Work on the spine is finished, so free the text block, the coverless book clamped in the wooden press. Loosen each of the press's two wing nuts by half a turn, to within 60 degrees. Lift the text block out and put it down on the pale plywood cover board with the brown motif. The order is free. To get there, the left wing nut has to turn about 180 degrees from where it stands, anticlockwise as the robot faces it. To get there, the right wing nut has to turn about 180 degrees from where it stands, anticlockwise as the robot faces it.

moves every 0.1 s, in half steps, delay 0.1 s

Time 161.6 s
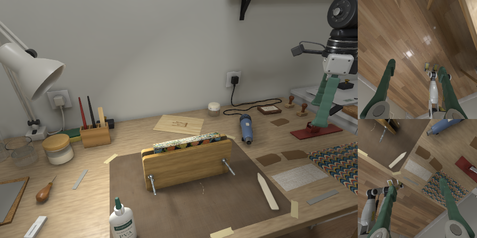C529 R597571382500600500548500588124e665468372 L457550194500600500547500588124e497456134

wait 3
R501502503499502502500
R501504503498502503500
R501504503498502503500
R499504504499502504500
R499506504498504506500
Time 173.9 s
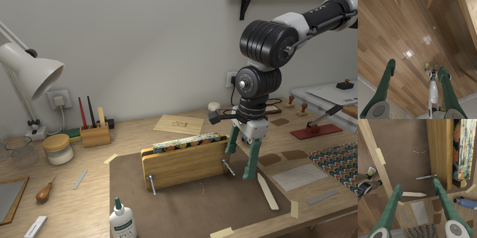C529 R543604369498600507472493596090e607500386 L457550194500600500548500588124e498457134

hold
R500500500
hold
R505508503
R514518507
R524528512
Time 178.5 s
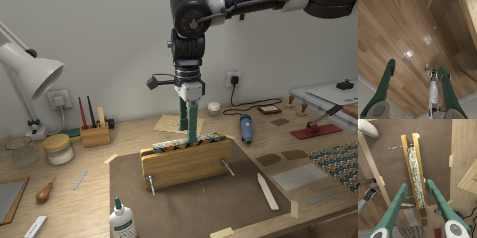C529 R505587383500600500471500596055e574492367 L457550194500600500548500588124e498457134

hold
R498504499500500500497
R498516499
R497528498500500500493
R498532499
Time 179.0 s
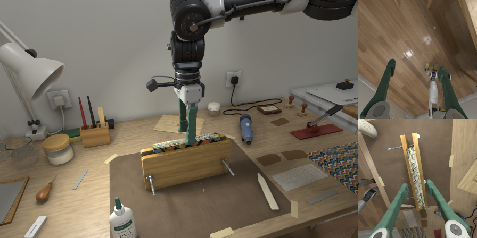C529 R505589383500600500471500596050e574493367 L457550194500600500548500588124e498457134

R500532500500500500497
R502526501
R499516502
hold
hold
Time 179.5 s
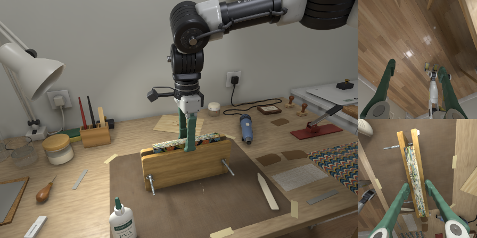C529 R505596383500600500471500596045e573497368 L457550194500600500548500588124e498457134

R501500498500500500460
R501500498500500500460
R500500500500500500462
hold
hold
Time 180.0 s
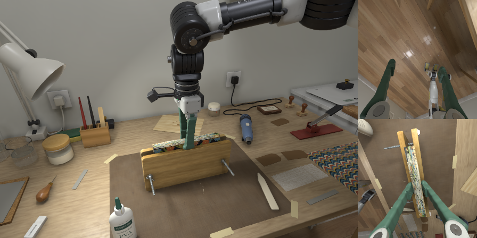C529 R505596383500600500471500596021e573497368 L457550194500600500548500588124e498457134

hold
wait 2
R500488500
R500474500
R498452499e503468492
R500434500e502456487
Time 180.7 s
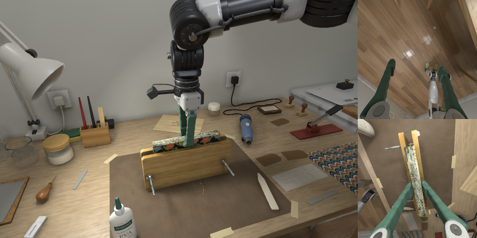C529 R505592383500600500471500596021e573496368 L457550194500600500548500588124e498457134

R500412500e503448482
R500402500e501438474
R498400499e500436468
R498406499e496448468
R500420500e496454468
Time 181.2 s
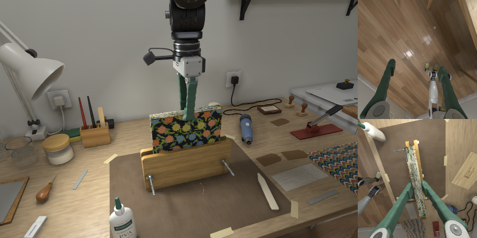C529 R505568383500600500471500596021e574482362 L457550194500600500548500588124e498457134

R500440500e496462471
R500466500e498476482
Re500490493
hold
hold
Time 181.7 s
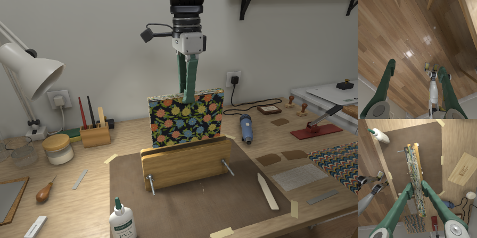C529 R505558382500600500471500596021e573474357 L457550194500600500548500588124e497456134

R500500522506500502500
R499502548512500504500
R496508575518502505500
R494512596524502507500
R494518603529500508500
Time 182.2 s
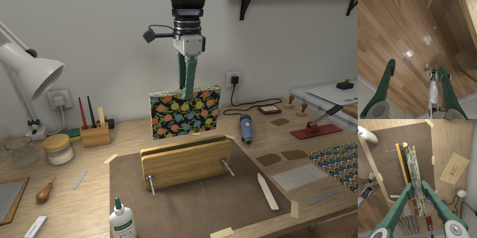C529 R504559395497599511472489595021e574475358 L457550194500600500548500588124e497456134

R494526603529500508500
R495534599526500508500e506542531
R494540596524502507500e506552531
R495546594524502507500e506556531
R495548591524500507500e504560529
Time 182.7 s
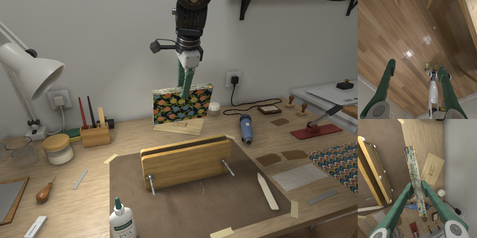C529 R502569422491594534474465590021e575484364 L457550194500600500548500588124e498457134

R493550590524500507500e506560526
R494550589524500507500e507562525
R493550590524500507500e504572522 Le500500500
R495550591524500507500e500574514
R495552591524502507500e495572504
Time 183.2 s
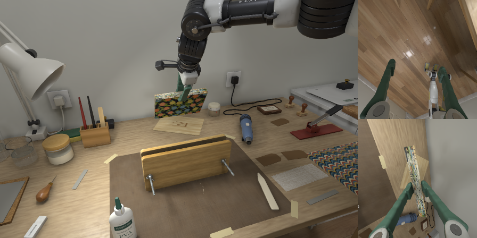C529 R501584449485582555477443579021e575506371 L457550194500600500548500588124e498457134

R496548587526502508500e488568499
R495538570523500506500e483558493
R493524551515500506500
R497516525508500503500
hold
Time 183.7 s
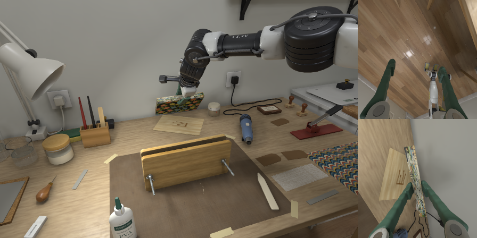C529 R500594465482573566481431570021e571519369 L457550194500600500548500588124e498457134

hold
R500498500
hold
hold
R498510499503500499500
R500526500504500501500
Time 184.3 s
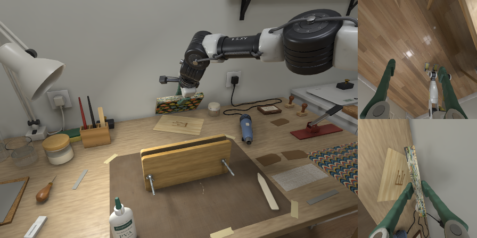C529 R500594465482572567481431570021e570521368 L457550194500600500548500588124e498457134

R501540498508502503500
R502546497512502504500
R501538491512500504500
R501522491510500502510
R502506494506500502509
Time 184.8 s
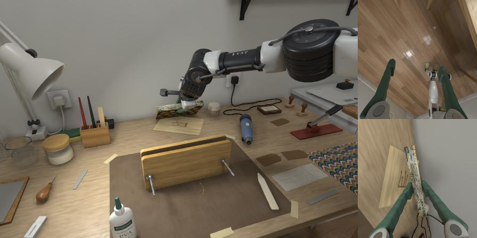C529 R500604464481566573483425563021e574525371 L457550194500600500548500588124e498457134

hold
R503500499
R502504497500500500510
R504512491
R504522483500500500520
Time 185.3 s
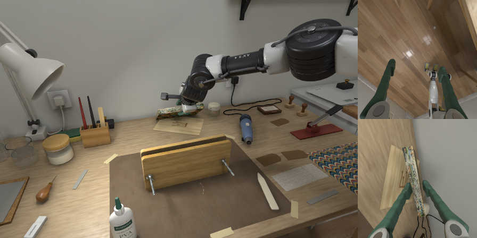C529 R501605463481564574484423562035e576525372 L457550194500600500548500588124e498457134

R505528482
R503528485500500500511
R501528488
R501528491500500500510
R502528494
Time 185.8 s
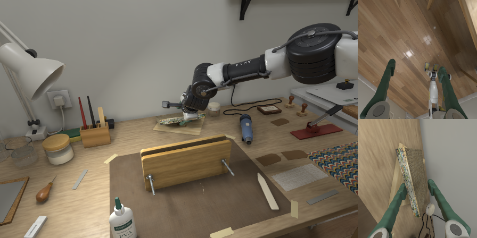C529 R502612460481564574484423562061e577528373 L457550194500600500548500588124e498457134

R501526496500498500506
R501524498
R501520498
R499512497493500500500
R501506496487502498500
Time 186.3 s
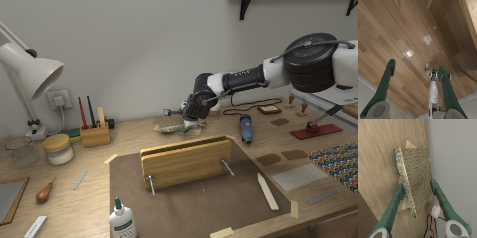C529 R502619459481564574483423562074e576532371 L457550194500600500548500588124e498457134

R503506492486500495500
R502506490486500495500
R503506485488500496500
R503504482491500499500
R506504480e508482510
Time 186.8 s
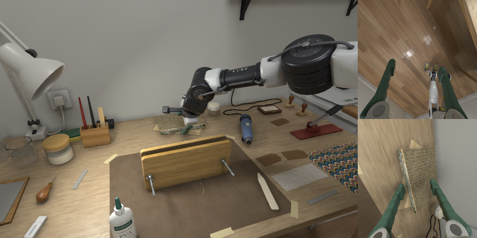C529 R502620456483573566481432571074e574531370 L457550194500600500548500588124e498457134

R508502479498500499500e509480511
R506502485
hold
hold
hold
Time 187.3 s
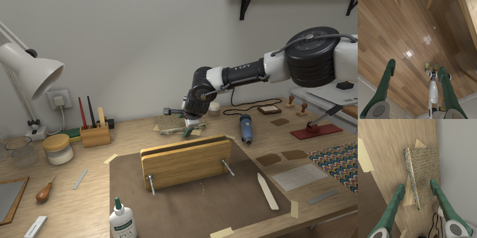C529 R504620452483574565481433572075e576529372 L457550194500600500548500588124e497456134

hold
R501480496500500500507
R500458493500500500523
R501432491
R505416489500500500532
R502408490
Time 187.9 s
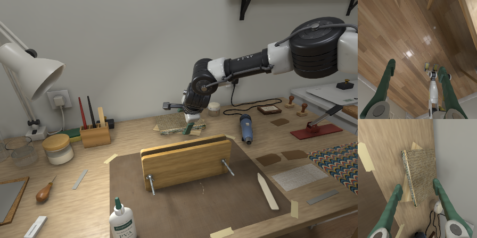C529 R504612451483574565481433572096e579522375 L457550194500600500548500588124e498456134

R503412492498500499516
R502428494e506454502
R501448496e501466498
R501474496e501480498
R501492498e502492501
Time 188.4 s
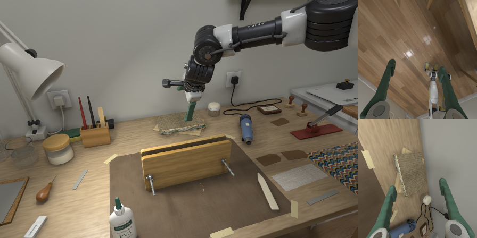C529 R504591449483574565481433572124e584508378 L457550194500600500548500588124e498457134

hold
hold
hold
hold
R500502500
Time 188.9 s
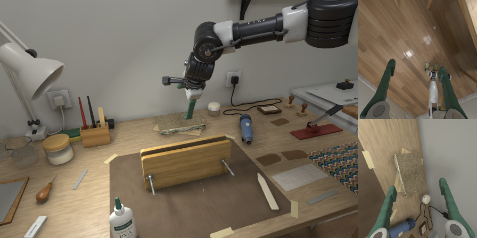C529 R504590449483574565481433572124e584508378 L457550194500600500548500588124e498457134

hold
R500502500
hold
hold
hold
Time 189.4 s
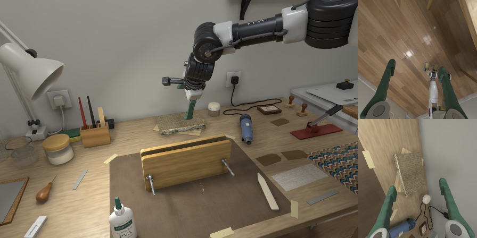C529 R504591449483574565481433572124e583508377 L457550194500600500548500588124e498457134

hold
hold
hold
hold
hold
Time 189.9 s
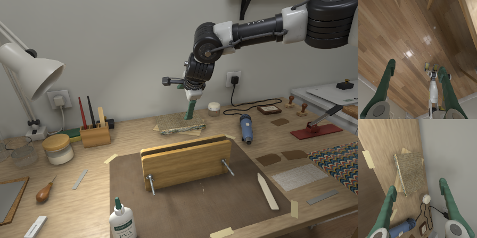C529 R504591449483574565481433572124e584508377 L457550194500600500548500588124e498457134

done
